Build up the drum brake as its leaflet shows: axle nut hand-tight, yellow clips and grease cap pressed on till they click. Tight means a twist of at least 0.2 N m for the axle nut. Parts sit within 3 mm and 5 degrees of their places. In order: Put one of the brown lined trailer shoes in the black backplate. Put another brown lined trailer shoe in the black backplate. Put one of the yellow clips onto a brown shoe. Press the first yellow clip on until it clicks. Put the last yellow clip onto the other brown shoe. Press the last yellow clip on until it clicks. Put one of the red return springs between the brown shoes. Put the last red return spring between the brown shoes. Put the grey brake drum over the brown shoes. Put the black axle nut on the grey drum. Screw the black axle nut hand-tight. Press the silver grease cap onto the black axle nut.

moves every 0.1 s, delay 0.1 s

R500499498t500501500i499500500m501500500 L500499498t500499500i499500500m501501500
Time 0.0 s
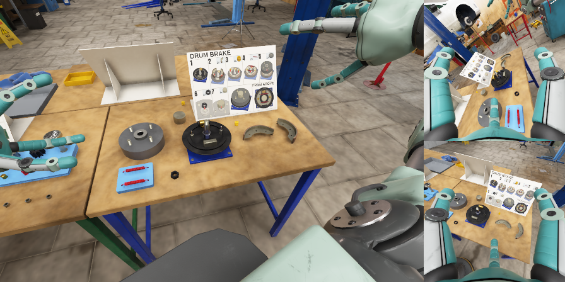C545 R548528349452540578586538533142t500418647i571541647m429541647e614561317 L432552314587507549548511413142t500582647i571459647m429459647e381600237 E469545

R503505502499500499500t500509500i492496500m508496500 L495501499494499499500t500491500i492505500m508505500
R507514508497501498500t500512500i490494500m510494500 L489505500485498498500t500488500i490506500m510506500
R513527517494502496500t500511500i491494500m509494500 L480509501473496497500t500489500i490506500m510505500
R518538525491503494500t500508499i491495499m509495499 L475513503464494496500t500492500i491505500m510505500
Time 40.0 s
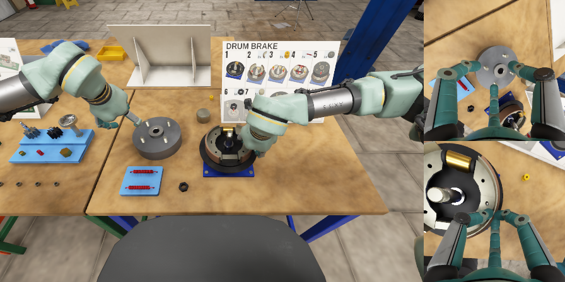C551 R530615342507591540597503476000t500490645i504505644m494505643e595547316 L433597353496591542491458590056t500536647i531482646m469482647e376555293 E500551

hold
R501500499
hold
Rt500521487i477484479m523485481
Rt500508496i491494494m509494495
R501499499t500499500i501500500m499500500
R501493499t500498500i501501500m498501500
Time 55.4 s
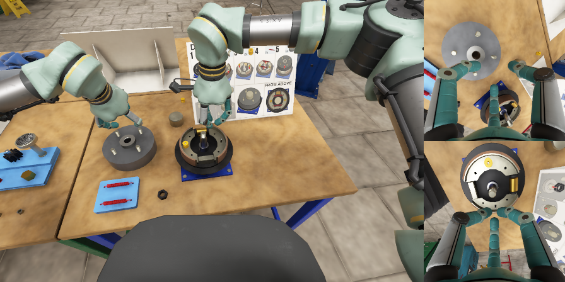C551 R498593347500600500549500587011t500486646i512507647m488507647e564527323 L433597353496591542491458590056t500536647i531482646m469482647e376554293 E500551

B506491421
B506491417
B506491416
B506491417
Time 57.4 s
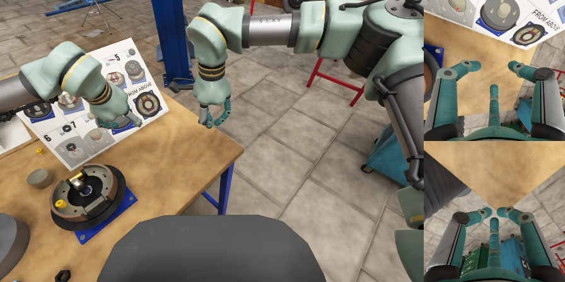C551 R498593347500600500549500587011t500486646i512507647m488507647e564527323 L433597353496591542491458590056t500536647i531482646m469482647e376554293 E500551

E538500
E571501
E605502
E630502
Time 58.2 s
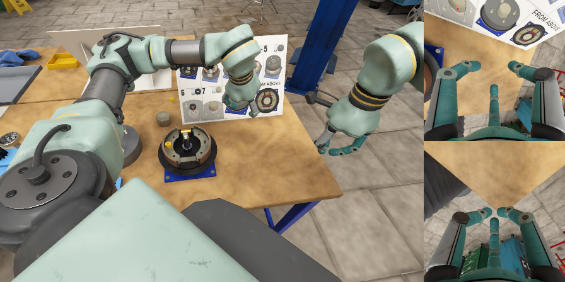C552 R583593311500600500597500524011t500486646i512507647m488507647e611526246 L543597363528591532560458568056t500536647i531482646m469482647e460554363 E547551

E570501
hold
hold
hold
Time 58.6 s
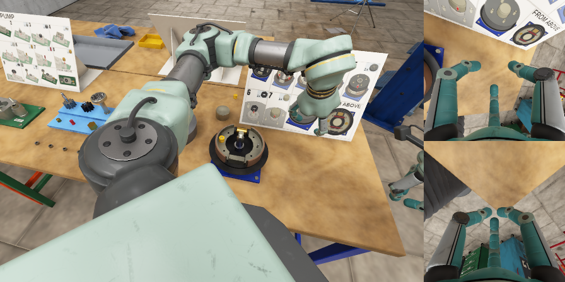C552 R600593289500600500600500501011t500486646i512507647m488507647e611526219 L573597348534591524574458552056t500536647i531482646m469482647e493554368 E560552

hold
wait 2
R510499492501502498500t500498500i502501500m499501500 L489499503498497500500t500498500i499501500m502502500
R522500484502504496500t500490500i509505500m491505500 L477500509496493499500t500496499i496502499m505503498
R538501474504506493500t500482500i516509500m484509500 L460501517494488498500t500486496i483510494m518511493
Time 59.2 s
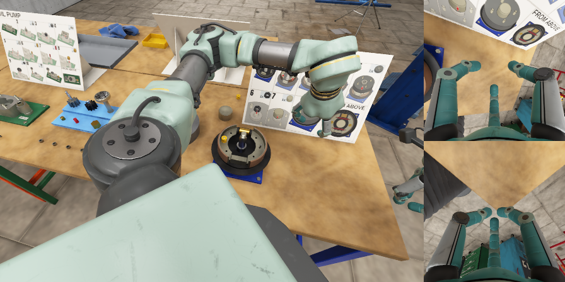C552 R602593287501600500600499499013t500485646i513508647m487507647e612526216 L572597349534591524574459553054t500535647i531482646m470483647e490555369 E561552

R547502467505507492500t500481500i517510500m483510500 L450502521493485498500t500497499i496502499m504503499
R554502463505508490500i512507500 L443503524491483498500t500489497i486508495m514508495
R556502461506509490500 L441503525491483498500t500505502i507496503m492495503
R557502462506509490500 L440503526491482499500t500505502i507496503m492495503
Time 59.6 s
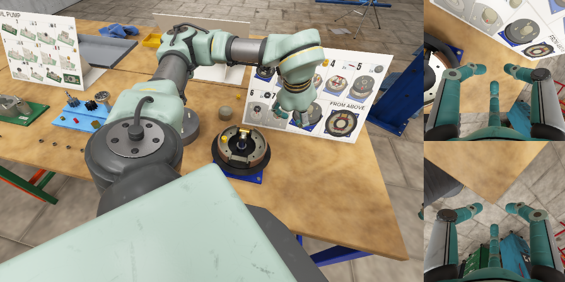C552 R619594277512599506599489490053t500465646i530517647m470517647e616526201 L555598356533592521561463570028t500525644i519489643m483490643e468555370 E561552

R557503462506509491500 L440503526491482499500
R557503462506509491500 L441503525491482499500
R557503462507509491500 L441503525491482499500
R555502464507509491500 L441503525491482499500
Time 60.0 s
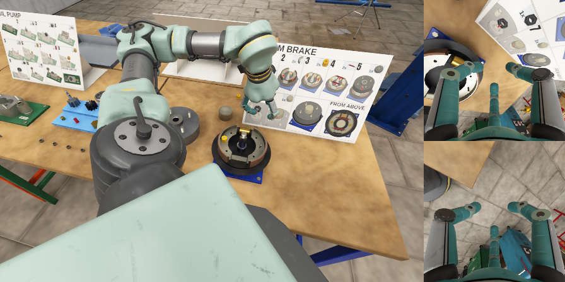C552 R640595264524597511595479478055t500464646i531518647m469518647e619529186 L533600366530594517544470585047t500532646i527484646m473484646e444550365 E561552

R551502466507508491500 L441503526491482499500
R543502471506507492500 L444504529491481499500
R535501476505505494500 L449505533491480500500
R526501482504504495500 L459508537491480500500
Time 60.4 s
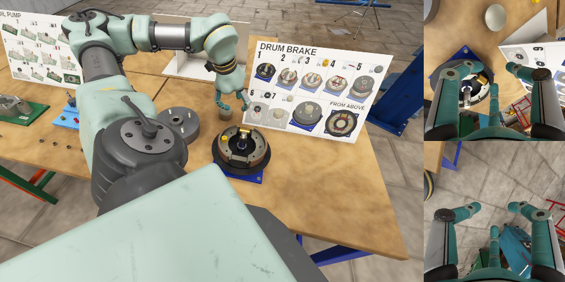C552 R658596253534593516590472467055t500464646i531518647m469518647e619533176 L513602376528595513522480595047t500532646i527484646m473484647e426541356 E561552

R519500487 L470511541491480500500
R511500492 L483514546491480501500
R505499496501501499500 L495515551492480501500
L506517554492480501500
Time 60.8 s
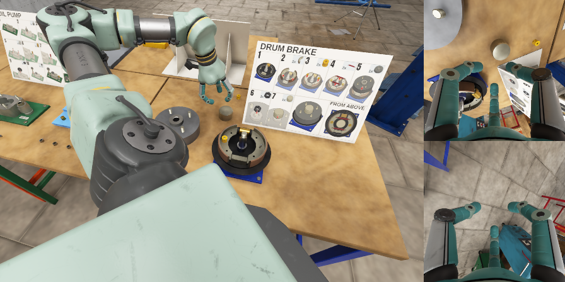C552 R665597249538591518588470464055t500464646i531518647m469518647e619534173 L503606391525597509498492600047t500532646i527484646m473484647e426541357 E561552

L514518555493480501500
R499498499 L520519556493481501500
L524519554494481501500
L529519545494482502500e564526520
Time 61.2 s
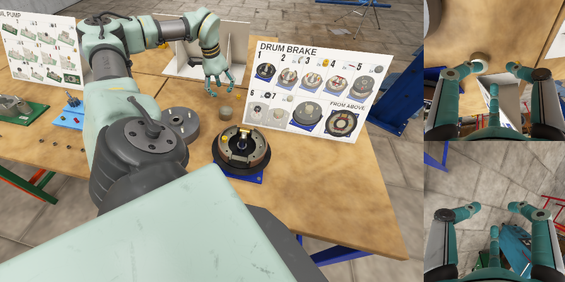C552 R665597249538591518588470463055t500464646i531518647m469518647e619534172 L508613411522597504474502597048t500532646i527484646m473484647e443551365 E561552

L534519534495483502500
L536516521496485502500
L533513511497488501500
L526509504498491501500
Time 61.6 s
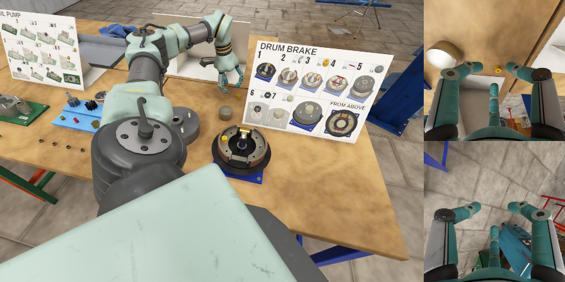C552 R665597249538591518588470463055t500464646i531518647m469518647e618534172 L519620423520598501455508589048t500532646i527484646m473484647e462558369 E561552

L518505501499494501500
L510502500
hold
hold
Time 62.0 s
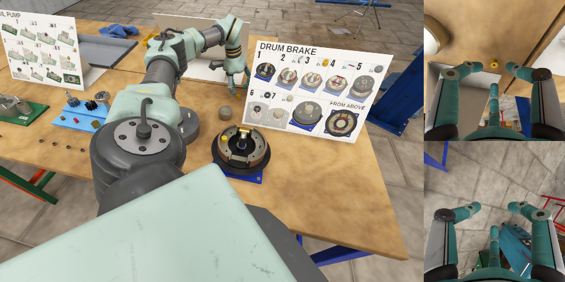C552 R665597249538591518588470463055t500464646i531518647m469518647e618534172 L525623425519598500449509585048t500532646i527484646m473484647e469559370 E561552

hold
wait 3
L500498497
hold
L500498497
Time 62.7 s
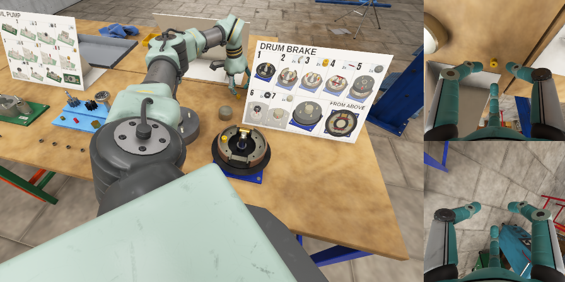C552 R665597249538591518588470463055t500464646i531518647m469518647e618534172 L525623424519598501449509585048t500532646i527484646m473484647e469559370 E561552

hold
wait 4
L501503498t500496500i496502500m504503500
L502508498
L503514498499499499500t500496500i496502500m504503500
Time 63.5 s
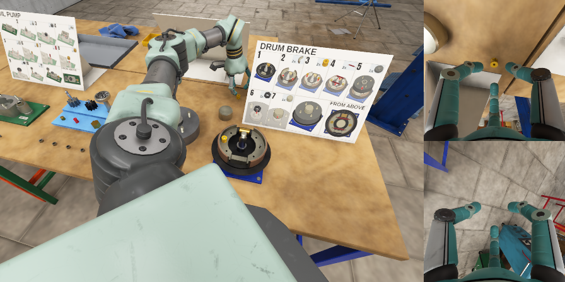C552 R665597249538591518588470463055t500464646i531518647m469518647e618534172 L526624424519598501449509585042t500529646i525485646m475486647e469560370 E561552

L503517499t500496500i496502500m504502500
L503516499t500496500i496502500m504502500
L502514498t500496500i496503500m504502500
L501510498t500496500i496503500m504502500
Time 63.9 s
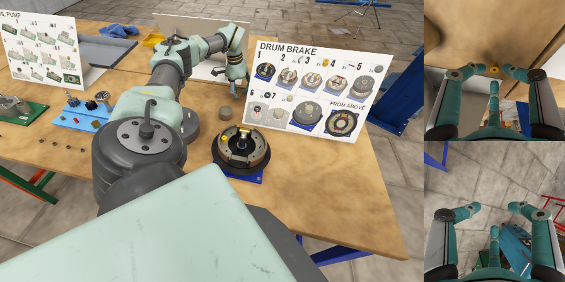C552 R665597249538591518588470463055t500464646i531518647m469518647e618534172 L527631424519598500448510585032t500524646i521488646m480488647e471563369 E561552

L500507498t500496500i496503500m504502500
L500503498t500496500i496502500m504502500
Lt500496500i496502500m504502500
Lt500496500i496502500m504503500
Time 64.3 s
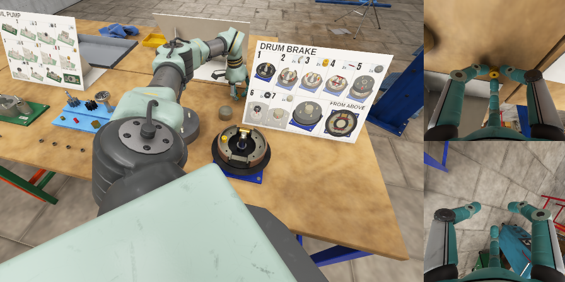C552 R665597249538591518588470463055t500464646i531518647m469518647e618534172 L527633424519598500448510585022t500519646i516491647m484491647e472564369 E561552

Lt500496500i496502500m505503500
Lt500496500i496502500m505503500
Lt500496500i496503500m505503500
Lt500499499i497502498m503502498
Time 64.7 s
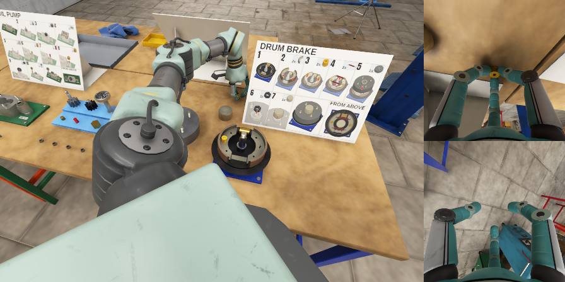C552 R665597249538591518588470463055t500464646i531518647m469518647e618534172 L527633424520598500448510585014t500516647i513492647m487493648e472564369 E561552

Lt500496498i493504496m507504496
Lt500492496i489506494m511506493
Lt500491496i489506494
Li490506494
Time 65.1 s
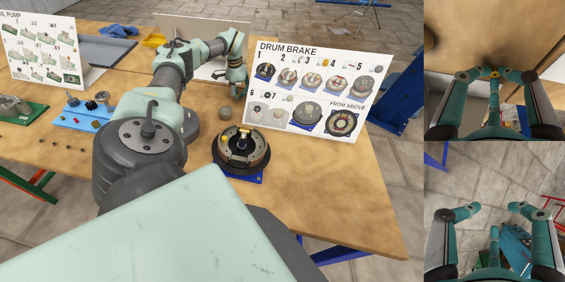C552 R665597249538591518588470463055t500464646i531518647m469518647e618534172 L527633424519598500448510585012t500516646i512493646m489494646e472564369 E561552

Lt500493497i492505496m508505496
Lt500494498i494504497m506504497
L499497498
L497488498t500494497
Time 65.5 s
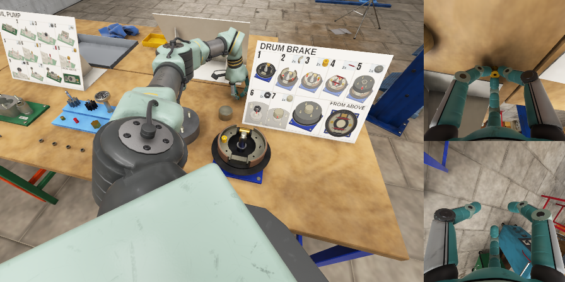C552 R665597249538591518588470463055t500464646i531518647m469518647e618534172 L527633424519598500448510585013t500516647i512493646m489494646e472564369 E561552

L493477498
L479467495
L465463489
L454463479
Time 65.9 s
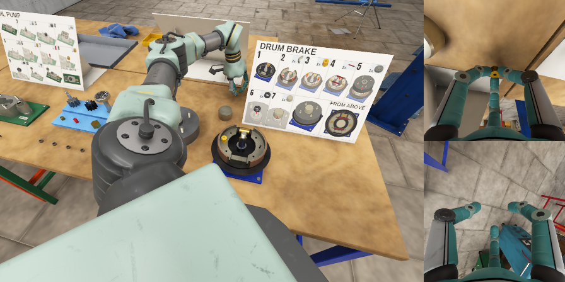C552 R665597249538591518588470463055t500464646i531518647m469518647e618534172 L521624423519598500448510585013t500516646i512493646m489494646e463559369 E561552

L454465468500501500500
L463469456500504500500t500493497i493505496m507505496
L474473448501509501500t500492496i492506495m508505495
L484478447504523503500i491507494m510506494
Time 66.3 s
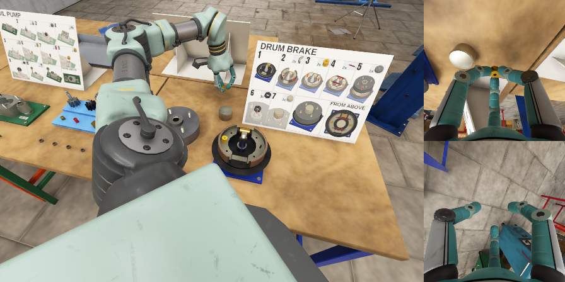C552 R665596249538591518588470463055t500464646i531518647m469518647e619534172 L508613410519598501452509587012t500516646i512493646m489494646e442550364 E561552

L489481450506537505500
L493484455507548506500m509506495
L496485457507551506500t500491496i491506495
L501486459506552506500
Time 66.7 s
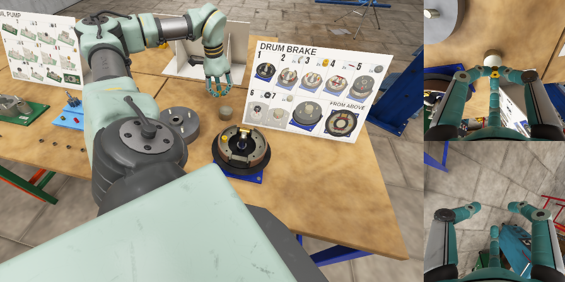C552 R665597249538591518588470463055t500464646i531518647m469518647e619534172 L504607394513599501500499600012t500516646i512494646m489494646e433546361 E561552

L506487460506552506500t500494497i495504497m505503497
L512489462505552506500
L517490464504551506500m505504497
L522491467503551506500
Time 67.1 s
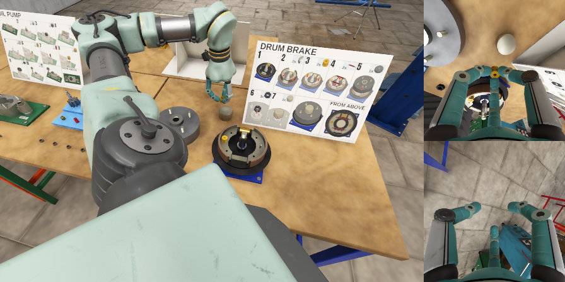C552 R665597249538591518588470463055t500464646i531518647m469518647e619534173 L508603381506600502560495580013t500516646i513493646m488494646e436546362 E561552

L527492468502551507500
L532494470502552507500
L536495471501552507500e550510516
L539495472500552507500e554507514
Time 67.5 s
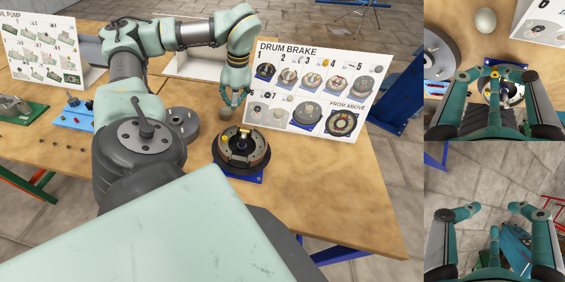C552 R665597249538591518588470463055t500464646i531518647m469518647e619534172 L518602370499600503596500528013t500516646i512493646m488494646e449551367 E561552

L540495472499552507500
L539496472498552507500t500493497i493506496m507504497
L536497471497551507500t500492496i492506495m508505496
L529498469496551507500t500491496i491507495m509506495
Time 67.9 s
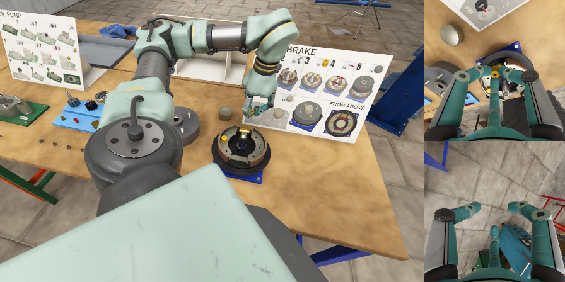C552 R665597249538591518588470463055t500464646i531518647m469518647e618534172 L532601361492600503593509466013t500516646i512493646m489494646e468552371 E561552

L520500465495551507500
L508503462495550507500
L500505460494547506500
L495506463494540506500
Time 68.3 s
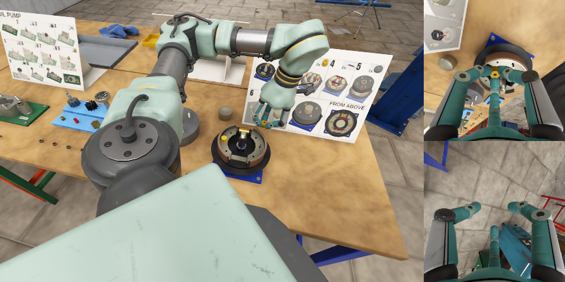C552 R665597249538591518588470463055t500464646i531518647m469518647e618534172 L537602348485599504555512417012t500516646i512494646m489494646e480550371 E561552

L494506469495532505500
L497509480497520503500t500494497i495505497m505504497
L500512490
L501510496
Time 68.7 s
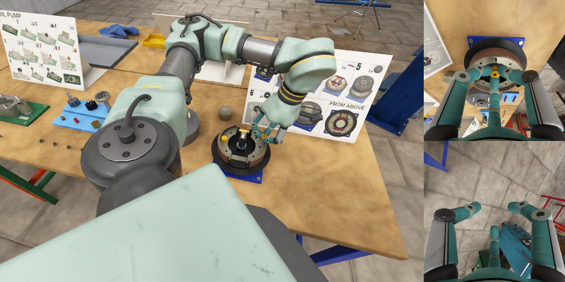C552 R665597249538591518588470463055t500464646i531518647m469518647e618534172 L536605340482598505527510404013t500516646i513494646m489494646e484550371 E561552

L500504499
hold
hold
hold
hold
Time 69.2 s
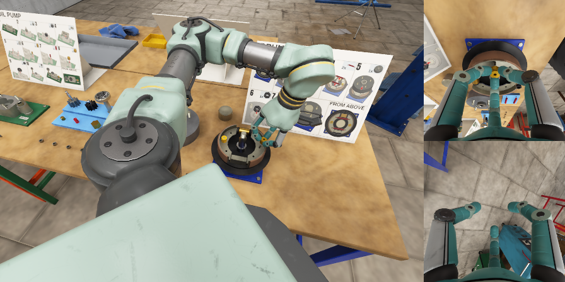C552 R665597249538591518588470463055t500464646i531518647m469518647e618534172 L536607340482598505528509404013t500516646i513494646m489494646e485551370 E561552

hold
R499499499 L499499500
Lt500493497i494504497m504504498
L499499500
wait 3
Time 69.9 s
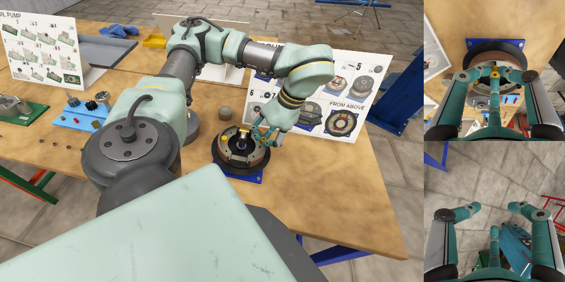C552 R665597249538591518588470463055t500464646i531518647m469518647e618534172 L536607340482598505528509404013t500516646i512493646m488494646e484551370 E561552

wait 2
L498502499499500498500
L497505500499500497500
L496507500499500497500
L497507500
L498506499
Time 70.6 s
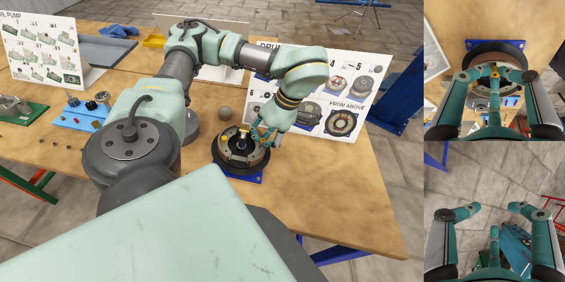C552 R665597249538591518588470463055t500464646i531518647m469518647e618534172 L536609340485599504528508404013t500516646i512493646m488494646e482553371 E561552

L499506499
hold
Lt500493497i495505497m506505497
Lm505504497
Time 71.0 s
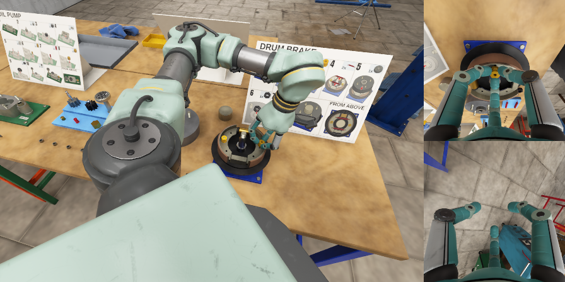C552 R665597249538591518588470463055t500464646i531518647m469518647e618534172 L535611340485599503528508404013t500516646i512493646m488494646e481554371 E561552

hold
hold
Lt500496499i498503499m503502499
L499499499500500499500t500499500i499500500m500500501
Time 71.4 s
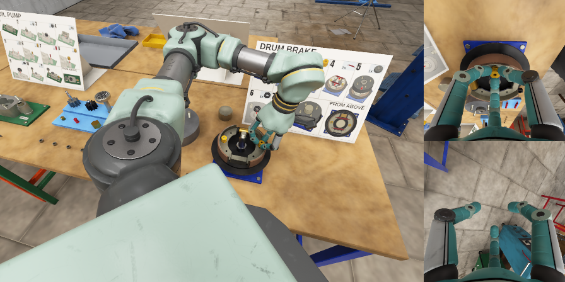C552 R665597249538591518588470463055t500464646i531518647m469518647e618534172 L535611340485599503528508404013t500516646i513493646m488494646e481554371 E561552

L499497499499500495500t500501500i501499500m499499500
L498495498498500490500t500503500i502499500m498499500
L497494498497500488500t500503499i503499499m498499499
L497494498497500490500
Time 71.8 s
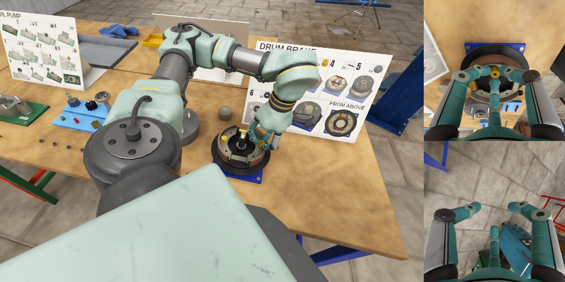C552 R665597249538591518588470463055t500464646i531518647m469518647e618534172 L535610340494600502529503404018t500519646i514492646m486493647e476555371 E561552

L498496499498500494500t500499500i502498500m496498500
Lt500500501i502499501m497498500
Lm498498500
Li501499500
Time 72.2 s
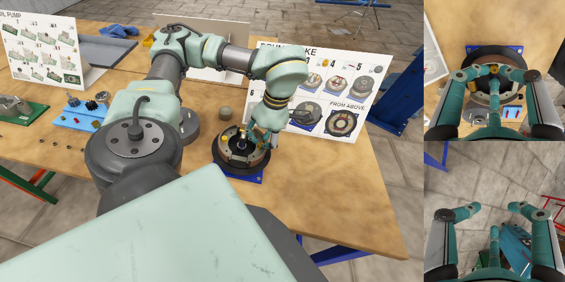C552 R665597249538591518588470463055t500464646i531518647m469518647e618534172 L535609340500600500529500404022t500519647i517491646m483491646e473555371 E561552

hold
Lt500496500i496502500m503502500
Lt500495500m504502500
L499499499t500495500m504502500
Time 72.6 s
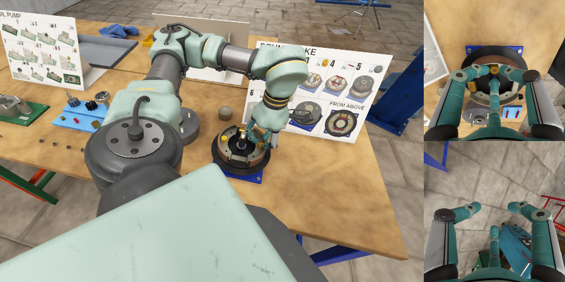C552 R665597249538591518588470463055t500464646i531518647m469518647e618534172 L535609340500600500529500404018t500516647i515492647m485492647e472555371 E561552

Lt500495500i496502500m504502500
Lt500495500i496502500m504502500
Lt500495500i496502500m504502500
Lt500495500i496503500m504502500
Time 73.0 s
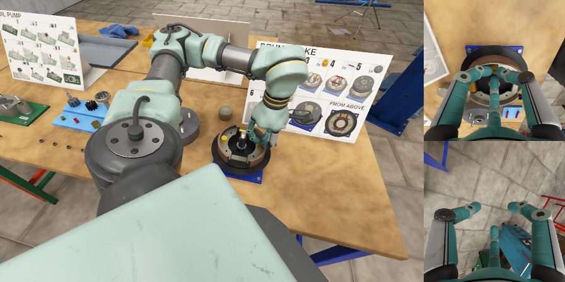C552 R665597249538591518588470463055t500464646i531518647m469518647e618534172 L535609340500600500529500404007t500510647i510494647m489494647e472555371 E561552

Lt500495500i496503500m504502500
L499499499t500495500i495503500m504503500
L499503499i495503500m505503500
L499507499t500496498i496502498m504502498
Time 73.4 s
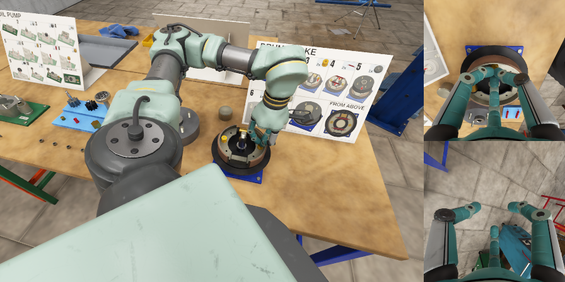C552 R665597249538591518588470463055t500464646i531518647m469518647e618534172 L535610340500600500529500404000t500507648i507496648m492495648e472555371 E561552

L499509499t500494497i493504496m506504496
L499511499t500492496i492505495m508505495
L499511499t500489494i486508492m513508492
Lt500487493i484510490m516509490
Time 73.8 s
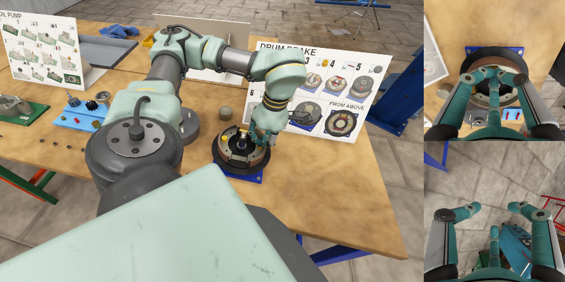C551 R665597250538591518588470463055t500464646i531518647m469518647e619535173 L536611340501600500529500404000t500505647i506495647m493496647e473556371 E561552

hold
hold
L498500499t500490495i487509492m513508492
L498490499t500497497i494505496m506504496
L498480499t500506499i503500499m497499499
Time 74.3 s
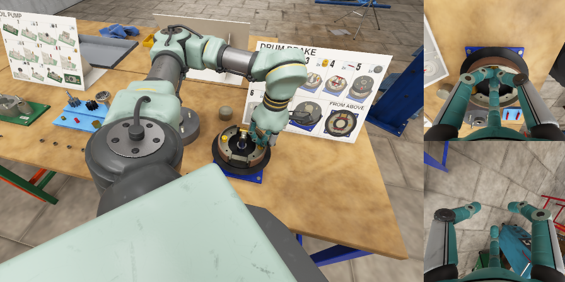C552 R665597249538591518588470463055t500464646i531518647m469518647e618535173 L536610340500600500529500404000t500506647i506495647m494496647e473555371 E561552

L498472499t500508500i506498500m494497500
L498473498
L498479498
Li502499500
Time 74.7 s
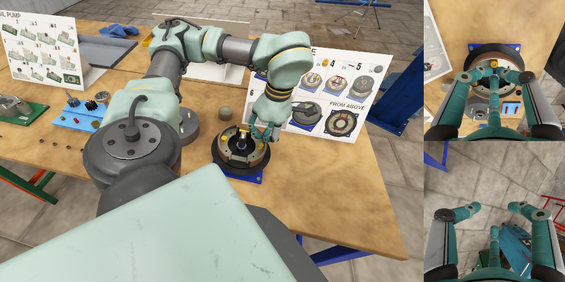C552 R665597249538591518588470463055t500464646i531518647m469518647e618534172 L535602340500600500529500404011t500513647i511494647m488493646e473551371 E561552

L500495499t500501500
hold
hold
hold
